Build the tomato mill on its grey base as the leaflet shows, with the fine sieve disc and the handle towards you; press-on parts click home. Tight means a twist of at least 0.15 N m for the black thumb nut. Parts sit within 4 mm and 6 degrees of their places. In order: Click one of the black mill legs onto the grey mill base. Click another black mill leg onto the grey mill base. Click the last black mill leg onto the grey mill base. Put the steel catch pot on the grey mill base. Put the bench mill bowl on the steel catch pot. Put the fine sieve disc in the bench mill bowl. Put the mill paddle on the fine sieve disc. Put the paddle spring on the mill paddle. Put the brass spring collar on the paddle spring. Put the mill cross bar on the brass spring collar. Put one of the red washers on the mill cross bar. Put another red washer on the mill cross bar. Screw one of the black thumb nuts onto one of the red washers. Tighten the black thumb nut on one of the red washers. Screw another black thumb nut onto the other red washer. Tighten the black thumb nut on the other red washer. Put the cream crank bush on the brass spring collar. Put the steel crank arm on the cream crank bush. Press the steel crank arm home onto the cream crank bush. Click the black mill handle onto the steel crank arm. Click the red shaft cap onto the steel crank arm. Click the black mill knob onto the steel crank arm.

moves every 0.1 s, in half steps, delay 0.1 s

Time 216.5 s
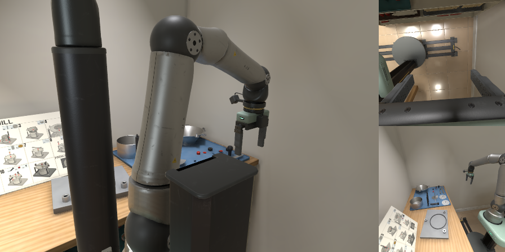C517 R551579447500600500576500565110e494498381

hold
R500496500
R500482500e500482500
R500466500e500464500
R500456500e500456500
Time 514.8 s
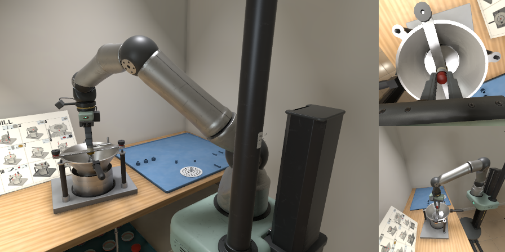C517 R407589478500600500468500595019e469506418

R500500500
hold
R500500500500502500513
hold
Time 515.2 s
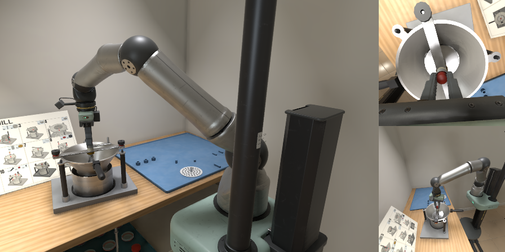C517 R407589478500600500469500595030e469506418

R500498500500500500500
R500498500
hold
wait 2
R503476501
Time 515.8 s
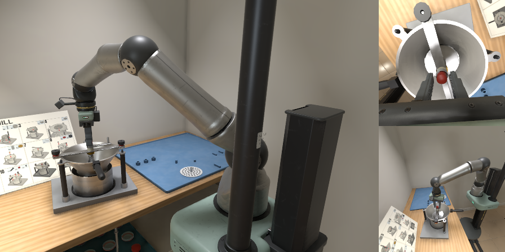C517 R407589478500600500469500595032e469505418

R507454505
R529446518500502500500e522478502
R552452535500506500514e528472505
R572472546500508500500e532470512
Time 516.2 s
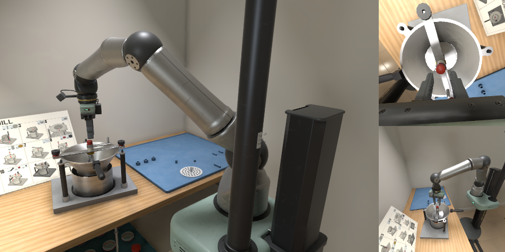C517 R411580481500600500470500595032e474500418

R587494556500508500500e530472517
R590512557499508498500
R590520557500510500500
R590526557500510500500
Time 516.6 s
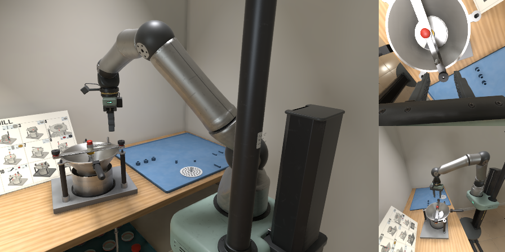C517 R430579493500600500476500597046e481495423

R590526557500508500500e513492527
R587528556500508500500
R587528556500510500500
R588526558501510497500
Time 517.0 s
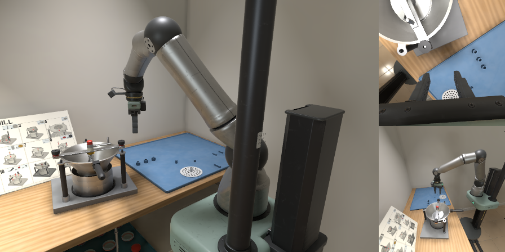C517 R450585506499600500483500599046e484493430

R587526556501508497500e506506538
R587528556500508500500e505508541
R590526557500510500500e508508546
R590526557500510500500e510510550
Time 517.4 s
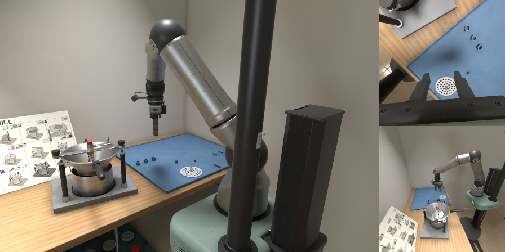C517 R470591519500600500490500600046e486495440

R587528556500508500500e512514553
R587528556502508499500e512516558
R587526556502508499500e513518559
R587526556500510500500e517522562
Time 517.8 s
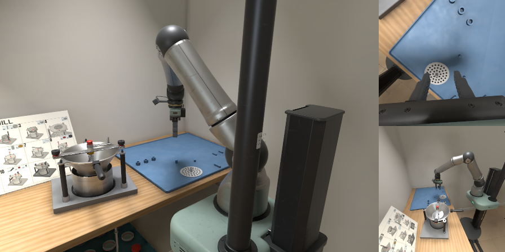C517 R490597532500600500497500600046e489498453

R588528558500510500500e520526564
R588528558500508500500e523526565
R587526556502508499500e525528564
R589528555502510499500e529532564
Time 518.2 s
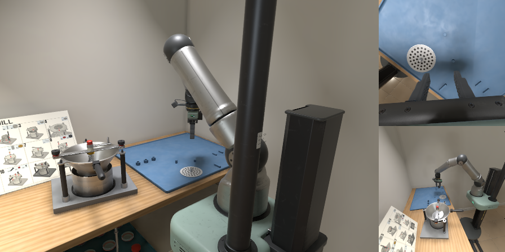C517 R510604545500600499504501600046e494505468

R587526556501510502500e535536565
R588526558501508502500e539538565
R587528556500508500500e543542563
R589528555502510499500e548544560
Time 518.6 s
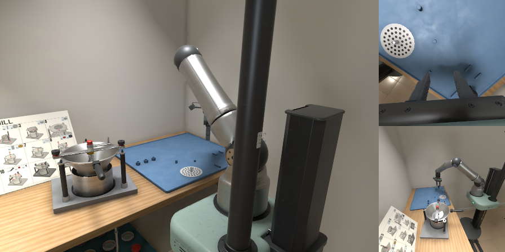C517 R530610558500600500511500599046e503514483

R589526555502510499500e551546558
R586524555500508500500e554548555
R577524551500508500500e555548549
R561520539502506499500e546538536
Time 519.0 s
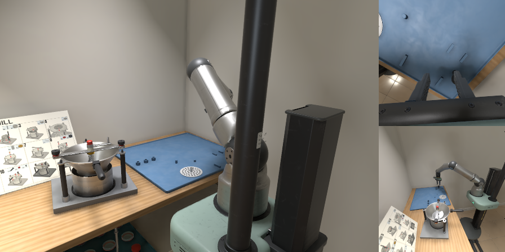C517 R549616570500600499518501598046e515525496

R543514526503504501500e532526523
R520506514
hold
hold
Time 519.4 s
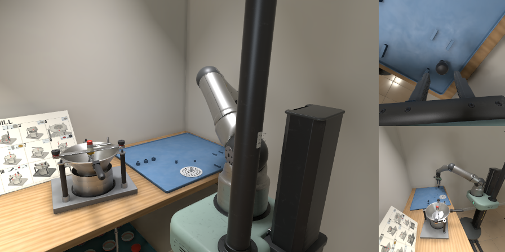C517 R557618575500600500521500598046e519528499

R500498500
hold
hold
R500510500
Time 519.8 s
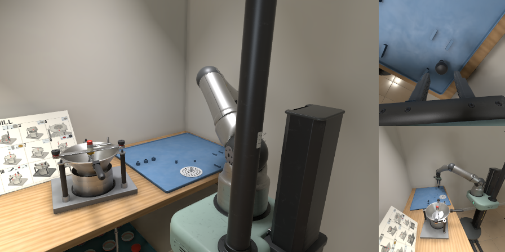C517 R557618575500600500520500598046e519528499

R497524499
R497540499
R500552500
R502550499
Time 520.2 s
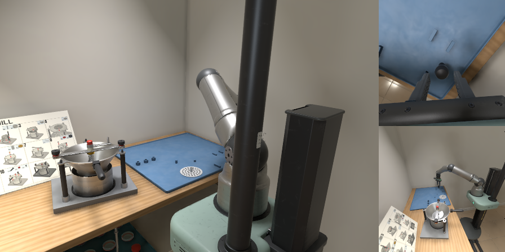C517 R557626575500600500520500598046e520532501

R500540500
R500528500
R500520500
R500510500
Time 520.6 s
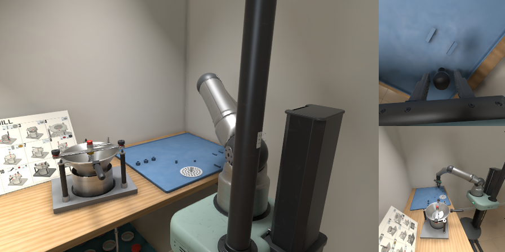C517 R557633575500600500520500598046e520535502

hold
R500500500
R500500500499500498460
R500500500499500498460
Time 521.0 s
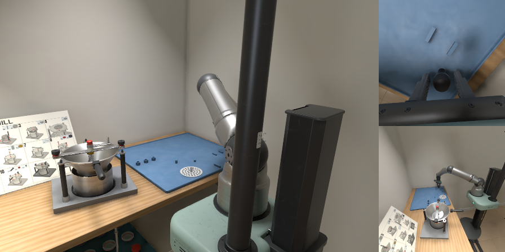C517 R557634575500600500520500598031e520536502

R500500500500500500469
hold
hold
hold
R493480495
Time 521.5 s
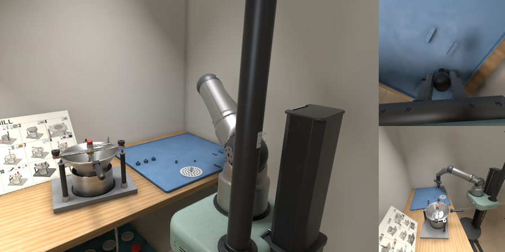C517 R557634575500600500520500598030e520536502

R479458487e478470482
R456446472e459456468
R435446459e447444454
R423450449e443442447
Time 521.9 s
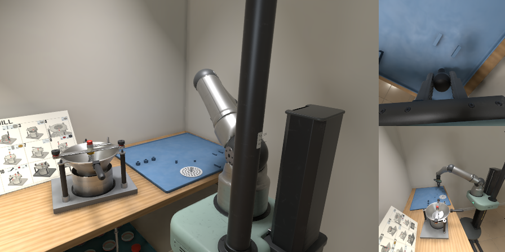C517 R550625570500600501521499598030e512526495

R418460445e442446443
R416464444e446452441
R413464444e449454439
R414464445e455458436
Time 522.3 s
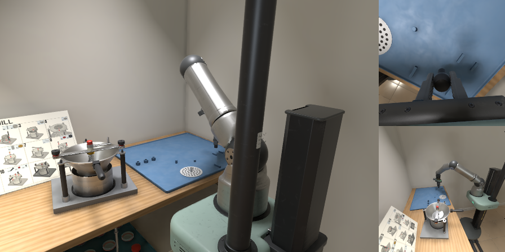C517 R531615558500600501521499598030e500514481

R417464446e459460436
R416464444e463464434
R416464444e466466432
R415466443e470470432
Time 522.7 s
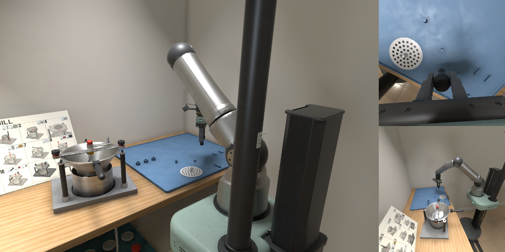C517 R512607546500600501521499598030e491505466

R416464444e475472431
R414464445e479474434
R415464447e481476435
R415466447e485480437
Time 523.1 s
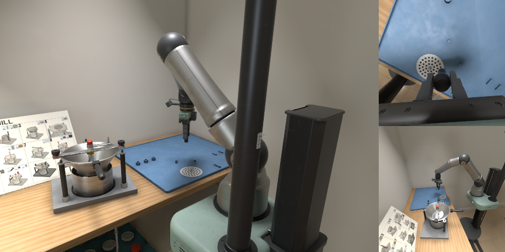C517 R493599533500600500521500598030e486499450

R416466444e486482439
R416464444e489484440
R416464444e491488443
R416464444e493492447
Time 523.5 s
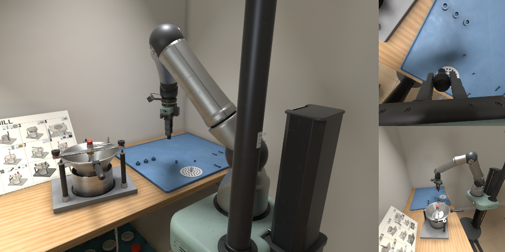C517 R474591521500600500521500598030e483496437

R416466444e493494451
R416466444e492496454
R416464444e492498458
R414464445e490502462
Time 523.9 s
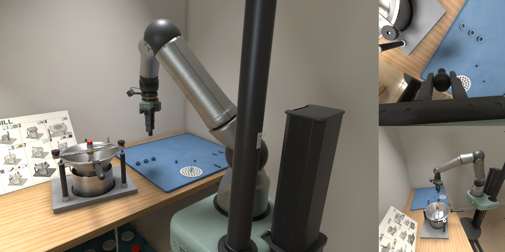C517 R455583508500600500521500598030e482495426

R415466447e487504466
R416466444e488506470
R416468444e487510473
R419478447e482516476
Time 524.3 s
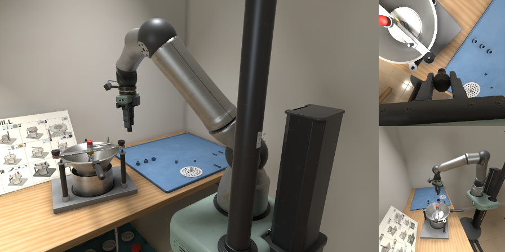C517 R436575496500600500521500598030e479496418

R428492454
R450512469
R475524484
R490518494
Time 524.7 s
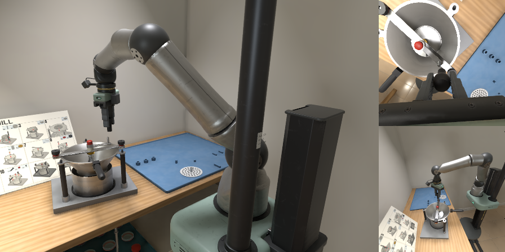C517 R422575487500600500521500598030e475500416

hold
hold
hold
R501502502
R501508502
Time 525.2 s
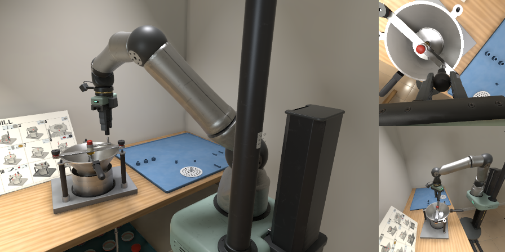C517 R422577487500600500520500598030e475500416

R500510500
R500510500
R500510500
R500510500
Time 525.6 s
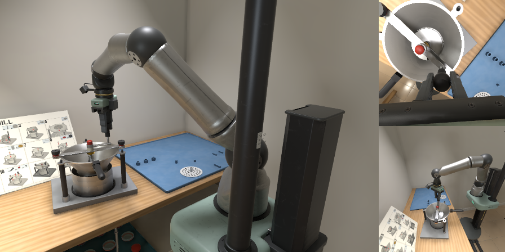C517 R422579487500600500520500598030e474500416

R500510500
R500510500
R500510500
R500510500
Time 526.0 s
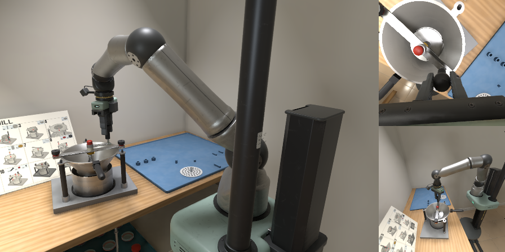C517 R422582487500600500520500598030e474501416

R500510500
R500510500
R500510500
R500510500
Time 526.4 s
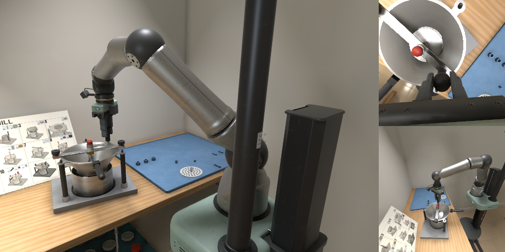C517 R422584487500600500521500598030e473501416

R500510500
R500510500
R500510500e492508498
R500510500
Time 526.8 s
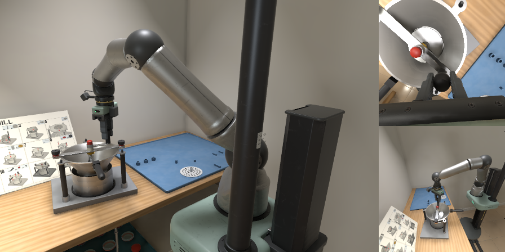C517 R422586487500600500521500598030e472502416

R497514499
R497518499
R497522499
hold
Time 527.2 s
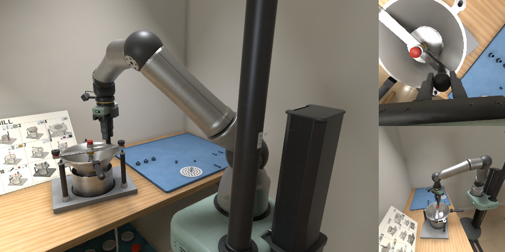C517 R422586487500600500520500598030e472503416

hold
R496516498
R496510498
R496506498
R499502498
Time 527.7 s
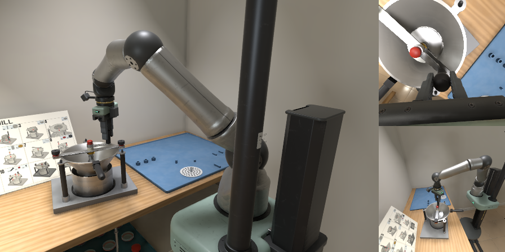C517 R422586487500600500520500598030e472503416

R499502498
R499502498500500500513
hold
hold
hold
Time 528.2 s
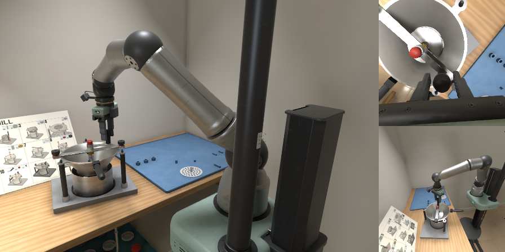C517 R422586487500600500520500598043e472503416

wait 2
R500478500
R503456501
R515438503
R533430506500500500517e530470497
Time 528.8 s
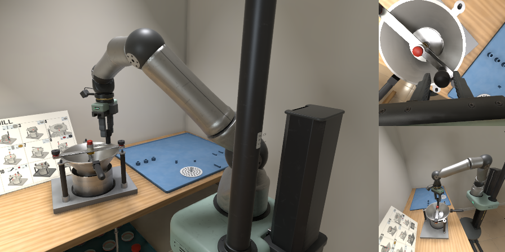C517 R422580487500600500520500598043e476499416

R558438509e540464493
R578452511e550460495
R589466514
R591476515
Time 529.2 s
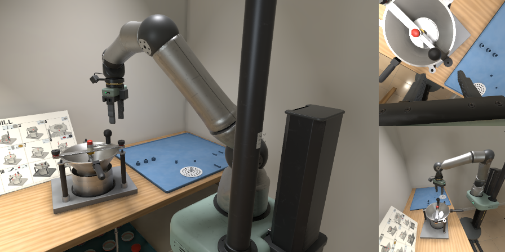C517 R436567489500600500521500598060e487490414

R589486514
R583492513
R563494510e534482499
R541496507
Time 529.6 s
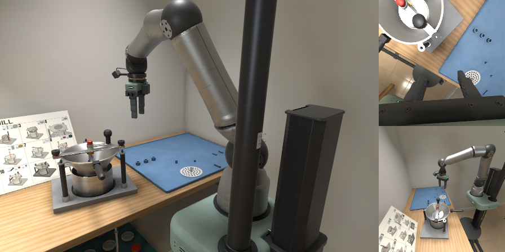C517 R455564492499600500521500598060e498483415

R520500503
hold
hold
hold
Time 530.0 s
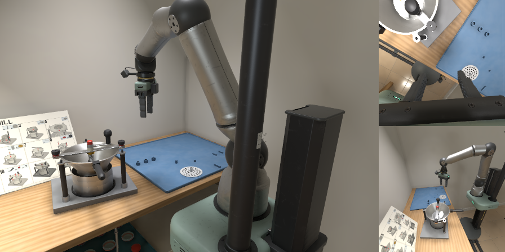C517 R459564493500600500520500598060e500483415

hold
hold
hold
hold
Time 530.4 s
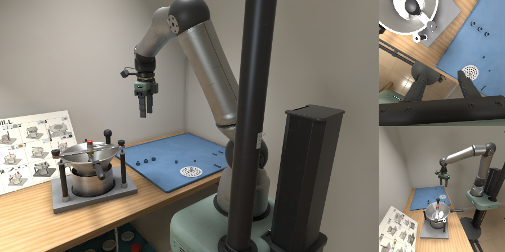C517 R459564493500600500520500598060e500483415

hold
hold
hold
hold
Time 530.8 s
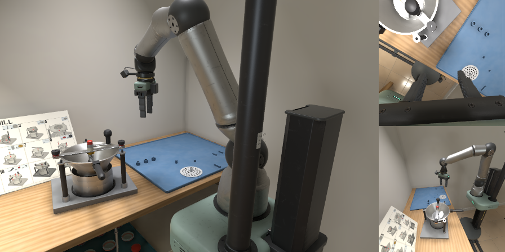C517 R459564493500600500520500598060e500483415

done
